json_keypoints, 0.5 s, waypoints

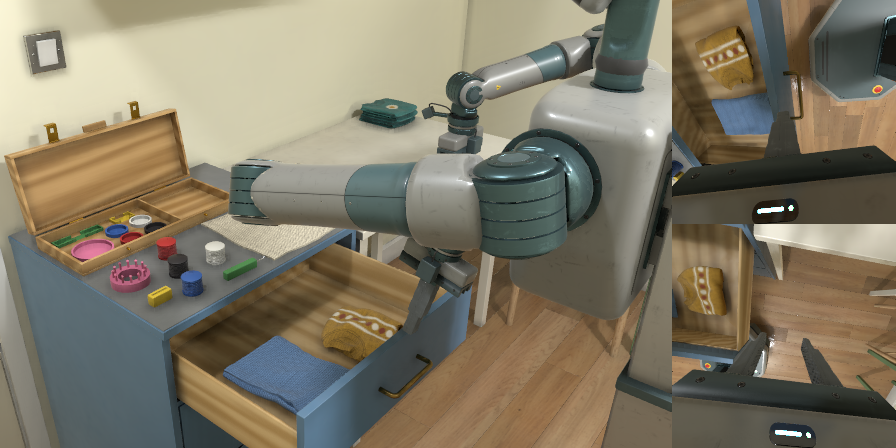R 465 -369 881, 0 1 -100, -1 -100 -1, 66. L 319 39 808, 23 15 -96, -97 2 -23, 0. Base. Camera -197 928 1548, 55 -70 -46, -78 -62 1
{"right": {"points": [464.8, -369.6, 1000.7, 464.8, -325.8, 881.0, 464.3, -411.7, 880.4]}, "left": {"points": [291.6, 21.0, 923.8, 309.4, 38.9, 806.0, 328.8, 38.5, 810.6]}, "base": [0.0, 0.0, 0.000]}

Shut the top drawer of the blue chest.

{"right": {"points": [464.9, -369.1, 1000.9, 464.9, -325.4, 881.2, 464.4, -411.3, 880.6]}, "left": {"points": [271.8, 16.5, 862.4, 301.7, 37.4, 747.6, 320.6, 36.6, 754.1]}}
